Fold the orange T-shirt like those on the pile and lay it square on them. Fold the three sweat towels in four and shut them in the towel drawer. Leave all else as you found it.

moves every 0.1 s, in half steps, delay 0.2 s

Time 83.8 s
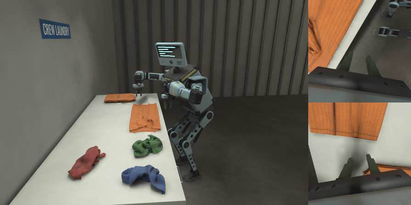C518 R453652801500600500408500460040e471609874 L527652691500600500592500540040e576610632

B494482500
B496487500
B498492500
hold
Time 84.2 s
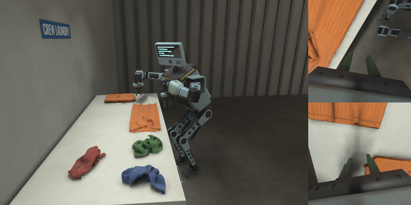C518 R452652809500600500408500460040e470609883 L526652700500600500592500540040e575610641

hold
hold
hold
hold
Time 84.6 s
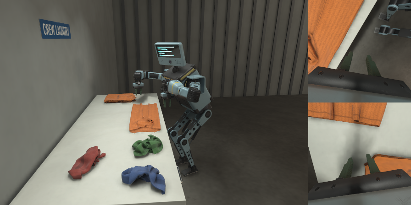C518 R452652810500600500408500460040e470609884 L526652700500600500592500540040e574610642

R499500496500508500500 L494500513500496500500
R498500489500518500500 L487500527500490500500
R496502482500526500500 L478500539500484500500
R497504478500532500500 L475502549500480500500
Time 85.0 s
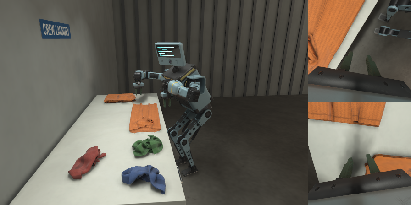C518 R451652809500600500406500466040e469609883 L525652704500600500590500543040e570610643

R497504478500536500500 L474502552500480500500
R497504478500536500500 L474500552500480500503
R495506477500536500500 L476502553500480500500
R495506477498534499500 L476502553502478501500e440494533
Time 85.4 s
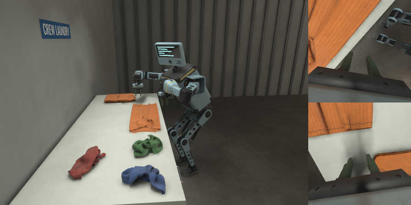C518 R451653804500600500400500492040e466610878 L519653715500600500582500557043e555610648

R497506478498534499500 L476502551502478501500e444494534
R497506478500536500503e493496483 L478502552500480500500e443494536
R495506477500536500500 L478504552500480500500
R497506478500534500500 L478504552500480500500
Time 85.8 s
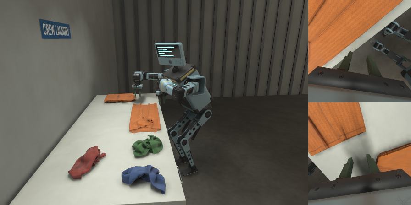C518 R450654799500600500402500519043e464610874 L514653726500600500572500569043e542609656

R496508480500534500500 L478504552502480501500
R496508480500536500500 L478504552502480501500
R496508480500536500500 L481504550500480500500
R497510478500534500500 L481504550500480500500
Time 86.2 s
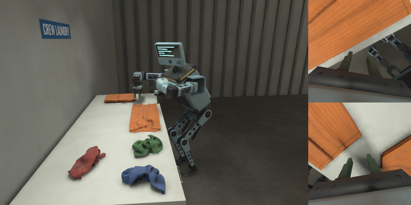C518 R449656794500600500411500545043e463610869 L509654738500600500560500580043e532609665

R497510478500534500500 L481506550500478500500
R496510480500536500500 L483508551500476500500
R496510480498536499500e496498486 L483510551502476501500e468496544
R496510480498534499500 L483512549502476501500
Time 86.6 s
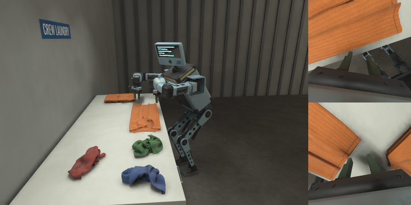C518 R448658789500600501426500568043e461612864 L505655749501600500546500589043e523609675

R498512480500534500500 L483514549499476502500
R498514480500536500500 L485516550500476500500
R496514480500534500500 L485518550500476500500
R496514480500534500500 L485520550500474500500
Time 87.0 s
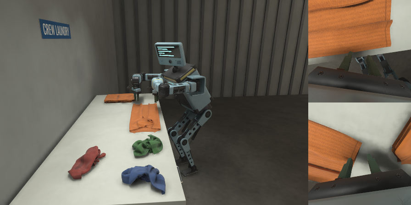C518 R447661785500600500448500585043e460612860 L501658760500600500528500596043e516610685

R496516480500536500500 L485522550502474501500
R496518480500536500500 L485524550502476501500
R498518480498534499500 L486524548500476500500
R498516480497532501500 L486522546499476502500
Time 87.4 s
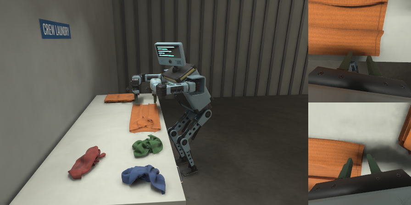C518 R446665780500600501473499596043e459614856 L498663771501600500509500600043e512612696

R496514486500526500500e498502487 L491518539501482503500
R499510491500518500500e499500491 L495514526502488501500
R500504494500510500500e499500496 L496506511
R501502498e499502496 L499502504500498500500
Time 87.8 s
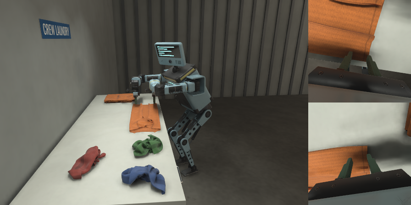C518 R446667777500600500492500600043e459615853 L495667779500600500495500600043e510615704

Re500500500
hold
R500502500
R499510497 L499508496
R497518497 L498518493
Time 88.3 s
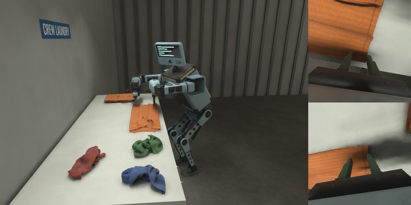C518 R446668777500600500494500600043e459615853 L495668780500600500494500600043e509615704

R497522497 L499524491
R497520497 L498522493
R499512497 L499512496
R500504500
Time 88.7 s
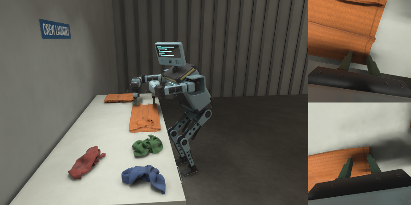C518 R445672776500600500494500600043e459618852 L495672778500600500494500600043e510617703

hold
hold
L500502500
R500504500 L500504500
R500506500 L500506500
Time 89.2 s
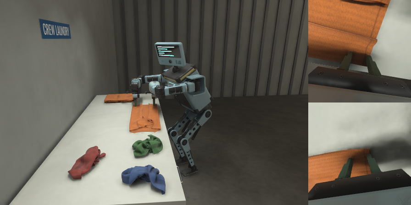C518 R445673776500600500494500600043e459618852 L495673778500600500494500600043e510618703

R500508500 L500506500
R500508500 L500506500
R500508500 L500508500
hold
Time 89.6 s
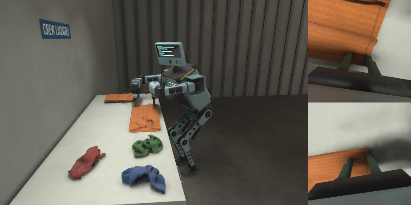C518 R445673776500600500494500600043e459618852 L495673778500600500494500600043e510618703

L500506500
R500508500500500500497 L500506500500500500497
R501508498 L501506498
R501508496498500499495 L499508496500500500496
R499508496 L499508496
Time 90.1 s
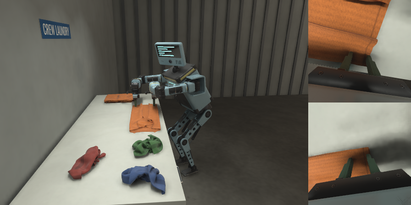C518 R445673776500600501494499600041e459618851 L495673778500600500494500600040e510618703

R499508496500500500497 L500506494498500499496
R500508494
R500508494500500500495 L500508494500500500496
L500508494
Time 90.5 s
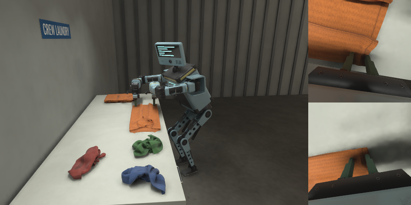C518 R445673775499600501494499600034e459618851 L495673778500600500494500600033e510618702

R499508496498500499496 L498508493499500497496
R500508494 L499508491
R499508496501500498496 L500506494500500500496
R499508496 L500508494
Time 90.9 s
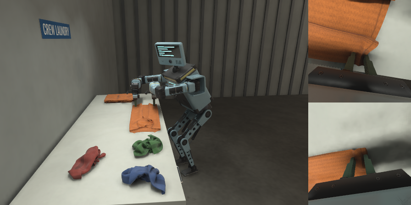C518 R445673774499600500494500600026e458619850 L495673777500600500494500600026e511618701

R499508496500500500496 L500508494498500499495
R501508496 L500506494
R501508496500500500495 L500508494498500499496
R500508494 L500508494
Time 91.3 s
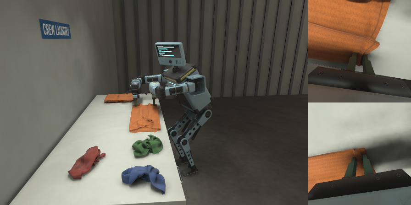C518 R445673774500600500494500600020e458619849 L495673776500600500494500600019e511618700

R499508496500498500495 L500508494500500500495
R499508496 L499508491
R499508496501500498493 L499508491498500499493
R500508494501500498494 L499508491498500499493
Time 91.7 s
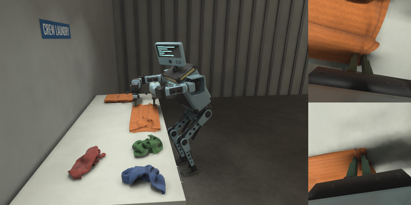C518 R445673773499600500493500600013e458619848 L495673775500600501494499600013e511618699

R500508494 L501508492
R499508496498500499495
R501508498498500499495
R500508500500500500500
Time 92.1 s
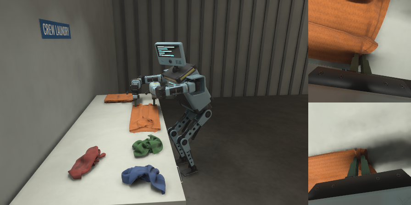C518 R446673772500600500494500600009e458619847 L495673774500600500494500600008e511618698

hold
hold
R501496498 L500494494
R500482494 L499480491
R499464489 L499464489
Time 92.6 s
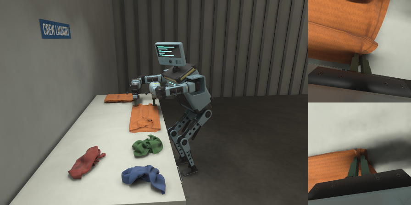C518 R446673772500600500494500600008e458619847 L495673774500600500494500600008e511618698

R500452487 L502452488
R502448488 L500448487
R501448485 L501448485
R499448483 L501450484
